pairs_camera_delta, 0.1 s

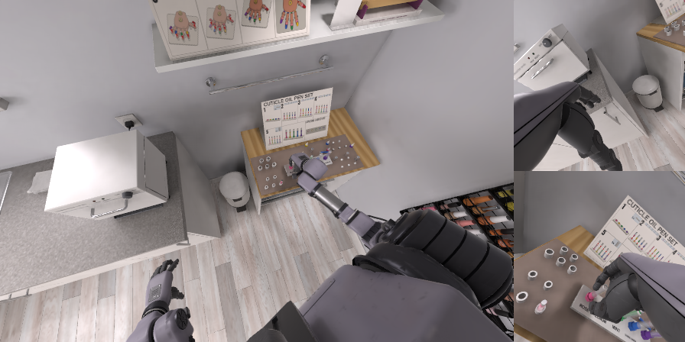R 196 -19 913, 0 39 92, -28 -88 38, 9, tips 15 29 124, 22 64 125, 5 43 74, -11 40 66, -27 38 59. L -290 395 625, 0 40 92, 41 84 -36, 96, tips 15 12 123, 26 -105 124, 5 -106 125, -16 -106 122, -40 -102 103. Base. Camera 960, 0 -40 -92

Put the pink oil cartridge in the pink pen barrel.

R: position x=-33 y=+34 z=+1 rotation rx=-0.1 ry=-0.1 rz=+0.0 grip=+1 thumb thumb_x=+0 thumb_y=+0 thumb_z=+0 index index_x=+0 index_y=+0 index_z=+0 middle middle_x=+0 middle_y=+0 middle_z=+0 ring ring_x=+0 ring_y=+0 ring_z=-1 little little_x=+0 little_y=+0 little_z=+0 | L: position x=+0 y=+0 z=+0 rotation rx=+0.1 ry=+0.0 rz=+0.0 thumb thumb_x=+0 thumb_y=+0 thumb_z=+0 | base forward=+0 left=+0 turn_left=+0.0
